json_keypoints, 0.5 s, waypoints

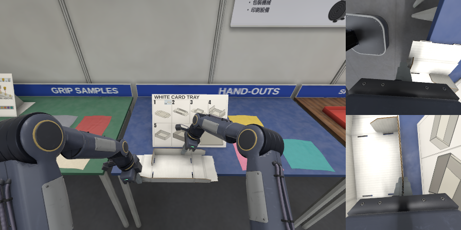R 628 -55 835, 0 35 -94, 100 0 0, 2. L 461 154 832, 0 -26 -97, 100 1 0, 0. Base. Camera 60 0 1511, 80 0 -61, 0 -100 0
{"right": {"points": [627.3, -96.6, 947.5, 616.8, -54.7, 835.0, 639.0, -54.8, 835.1]}, "left": {"points": [460.2, 184.4, 948.0, 470.5, 153.6, 832.1, 450.5, 153.5, 832.0]}, "base": [0.0, 0.0, 0.000]}

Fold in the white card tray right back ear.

{"right": {"points": [627.3, -96.5, 946.7, 617.7, -54.4, 834.3, 637.7, -54.5, 834.3]}, "left": {"points": [473.7, 180.9, 947.8, 484.2, 150.0, 831.9, 464.0, 149.9, 831.9]}}
